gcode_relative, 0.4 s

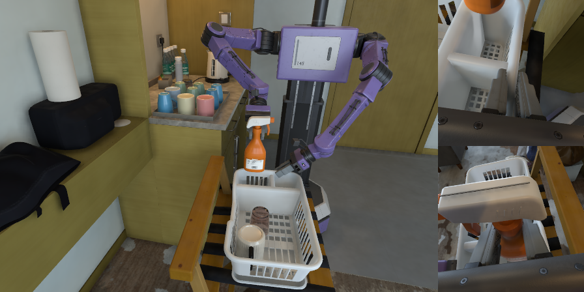R 584 -216 885, 81 8 -58, 9 -100 0, 33. L 525 -115 699, 9 -76 -64, -99 -11 -1, 16. Camera 1506 -162 1304, -87 -19 -45, -21 98 1

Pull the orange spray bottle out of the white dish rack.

T1 G91 G1 X-0.4 Y-2.3 Z1.6 A0.0 B0.0 C0.0 S0.1
T2 G91 G1 X0.4 Y-0.1 Z0.7 A-0.1 B-0.5 C-0.1 S43.9
